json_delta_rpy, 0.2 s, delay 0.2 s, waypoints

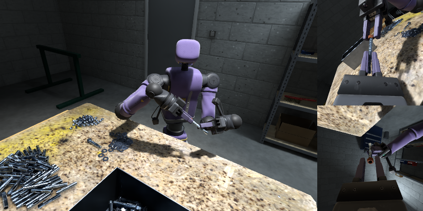R 388 -92 195, 35 75 -57, -94 27 -22, 23. L 402 -42 165, 18 -98 10, -70 -20 -68, 8. Camera 932 -353 560, -86 21 -47, 22 97 4

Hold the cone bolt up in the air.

{"right": {"position": {"x": 0.1, "y": 0.2, "z": 0.2}, "rotation": {"roll": -29.7, "pitch": -30.5, "yaw": 38.8}}, "left": {"position": {"x": 1.0, "y": 0.2, "z": -0.3}, "rotation": {"roll": -0.1, "pitch": 0.4, "yaw": 0.0}, "grip": 0.00}}
